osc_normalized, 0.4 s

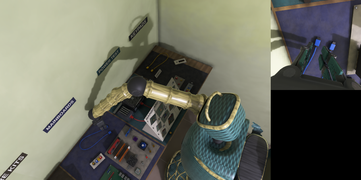R 834 100 60, -2 0 -100, -87 49 1, 31. Base. Camera 171 387 1513, 34 -41 -85, -87 -48 -11

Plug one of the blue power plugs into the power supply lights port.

[-0.011, 0.001, -0.194, 0.000, 0.000, 0.000, 0.46, 0.000, 0.000, 0.000]
